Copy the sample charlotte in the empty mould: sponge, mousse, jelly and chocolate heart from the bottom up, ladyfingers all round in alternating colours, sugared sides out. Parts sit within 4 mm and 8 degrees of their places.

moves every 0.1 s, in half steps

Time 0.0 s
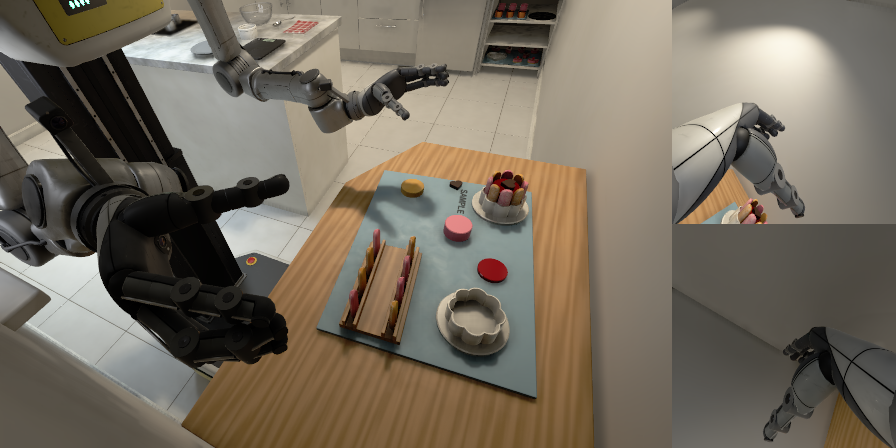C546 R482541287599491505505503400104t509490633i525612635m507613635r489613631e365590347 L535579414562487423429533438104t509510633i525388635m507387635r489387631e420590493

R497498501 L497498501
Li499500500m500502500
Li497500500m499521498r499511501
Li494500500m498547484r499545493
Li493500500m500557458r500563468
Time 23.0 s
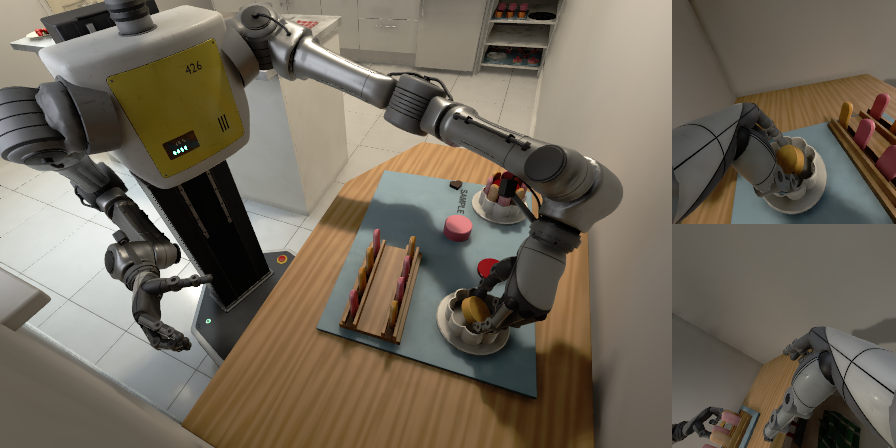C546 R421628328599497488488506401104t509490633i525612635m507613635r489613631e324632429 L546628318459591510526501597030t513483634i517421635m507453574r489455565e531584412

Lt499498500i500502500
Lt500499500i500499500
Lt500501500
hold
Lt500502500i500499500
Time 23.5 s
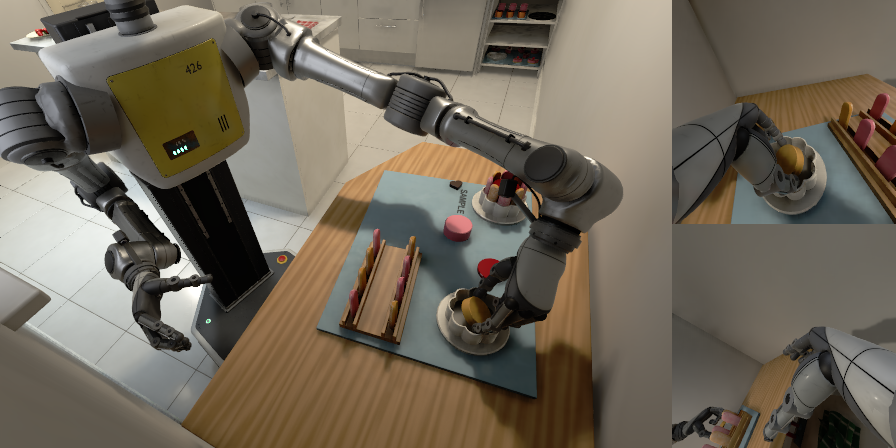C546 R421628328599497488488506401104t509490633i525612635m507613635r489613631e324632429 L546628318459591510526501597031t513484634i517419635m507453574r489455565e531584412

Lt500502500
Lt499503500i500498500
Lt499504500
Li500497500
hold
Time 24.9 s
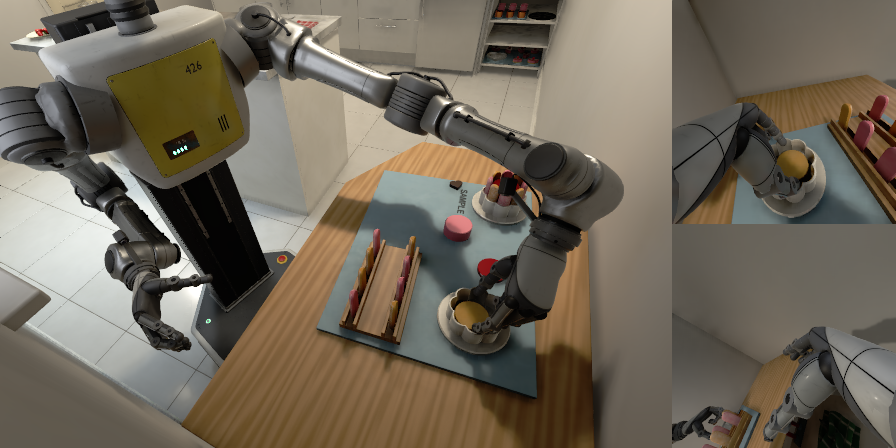C546 R421628328599497488488506401104t509490633i525612635m507613635r489613631e324632429 L546627318459591510526501597035t512487634i517418635m507453574r489455565e531584412

L499490502i499495500
L497480501
L497466501t500501500i499496500m500500506r500501506
L497458501t501496500i499500500e507474498
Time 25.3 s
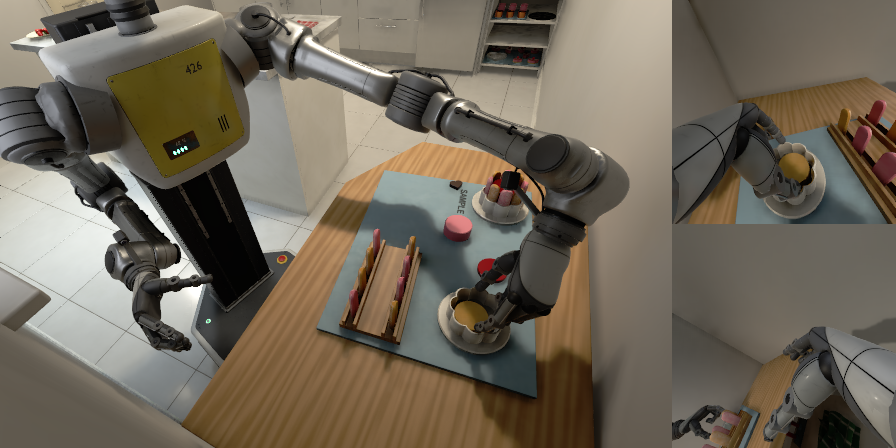C546 R421628328599497488488506401104t509490633i525612635m507613635r489613631e324632429 L546623318459591510526501597041t512490634i516413635m507453575r489456567e532582412

L497456501t501496500i500501500m500500505
L497466501i500502500
Lt500498500
L497496501t500501500i500502500
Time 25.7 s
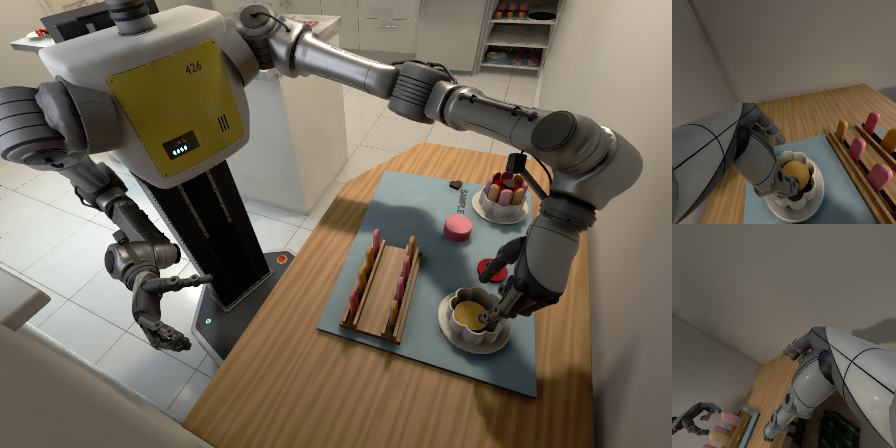C546 R421628328599497488488506401104t509490633i525612635m507613635r489613631e324632429 L546616318459591510526501597036t513486634i516414635m507453580r489456571e533578412

Lt500498500i501505500m500500498r500500498
Lt500500499i500499500m500499500r500500501
Li500501500m500500501r500500501
Lt500499500i499497500m500500501r500500501
Li500499500
hold
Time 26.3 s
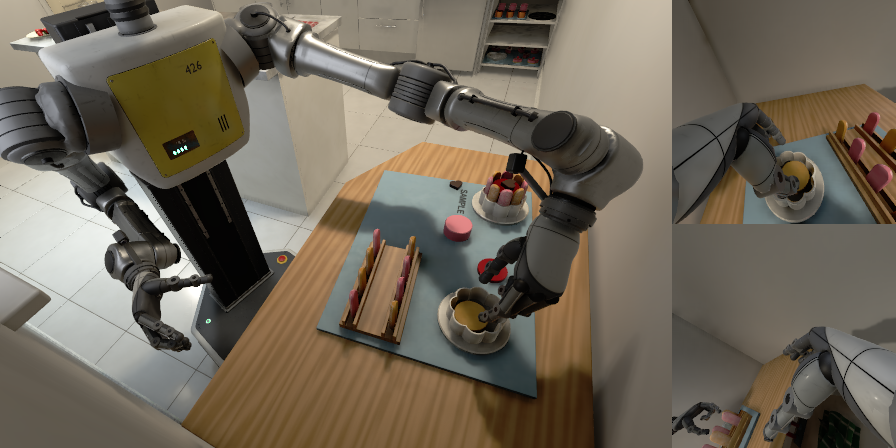C546 R421628328599497488488506401104t509490633i525612635m507613635r489613631e324632429 L546616318459591510526501597035t513485634i516415636m507453580r489456572e533578412

L496502509498494499500
L489506524493486497500
L482512536489478496500
L479516545484472496500
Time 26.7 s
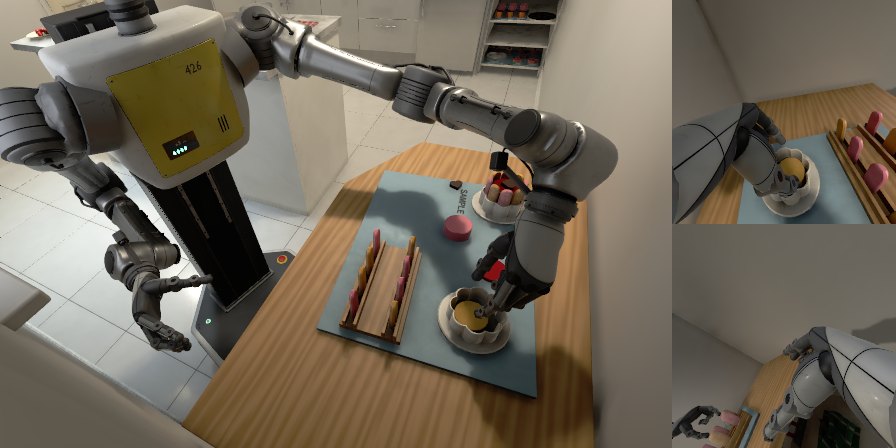C546 R421628328599497488488506401104t509490633i525612635m507613635r489613631e323632429 L544618322461592502516504599034t513484634i516414636m507453580r489456572e537585425

L475518548484470496500
L474520546485470494500
L478528535487476495500
L485538518492488499500
